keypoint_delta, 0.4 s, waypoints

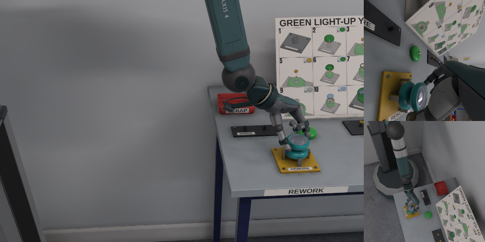R 276 562 795, 38 82 -42, 75 -1 66, 44, tips 15 6 124, 15 87 126, 6 43 74. Camera 627, -1 53 85, 100 2 0

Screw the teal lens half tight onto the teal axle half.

R469529509571445478548446487t500500500i500501500m500500500
